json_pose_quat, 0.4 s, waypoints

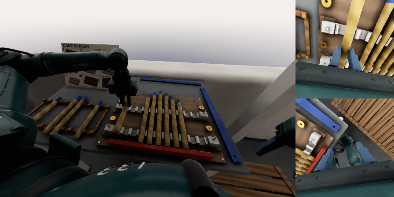R 304 -251 138, 0 1 -100, -41 -91 -1, 61. L 378 248 92, -1 1 -100, 25 -97 -1, 20. Base. Head 22 42. Camera 107 31 425, 69 28 -67, 37 -93 0
{"right": {"position": [0.304, -0.251, 0.138], "rotation": [0.005, -0.977, 0.212, 0.001], "gripper": 0.061}, "left": {"position": [0.378, 0.248, 0.092], "rotation": [0.005, -0.992, -0.127, 0.002], "gripper": 0.020}, "base": [0.000, 0.000, 0.000], "head": [0.382, 0.732]}

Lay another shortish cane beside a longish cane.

{"left": {"position": [0.392, 0.197, 0.062], "rotation": [0.001, -0.992, -0.127, 0.002], "gripper": 0.000}}
